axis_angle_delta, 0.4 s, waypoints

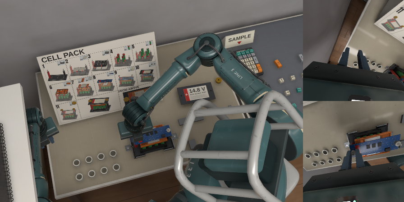R 381 25 895, 0 1 -100, -45 -89 -1, 13. L 568 273 917, -1 0 -100, -20 -98 0, 26. Base. Camera 11 309 2144, 32 -31 -90, -67 -74 2

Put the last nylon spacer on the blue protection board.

right position: 0.0 0.0 -0.4; rotation: -0.21 0.11 0.97 0.5; gripper: 2.9
base: 0.0 0.0 0.0
